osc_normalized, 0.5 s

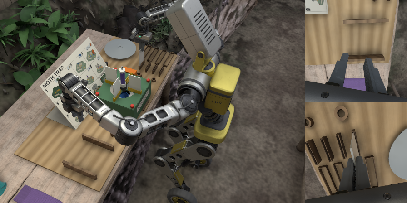R 464 -250 157, 0 0 -100, 100 1 0, 2. L 456 420 284, 0 0 -100, -97 25 0, 29. Base. Camera -113 1003 1289, 24 -60 -76, -92 -40 3

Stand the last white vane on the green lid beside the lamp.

[-0.055, 0.389, 0.470, 0.000, 0.000, 0.000, 1.00, 0.000, 0.000, 0.000, 0.000, 0.000, 0.000, 0.48, 0.000, 0.000, 0.000]
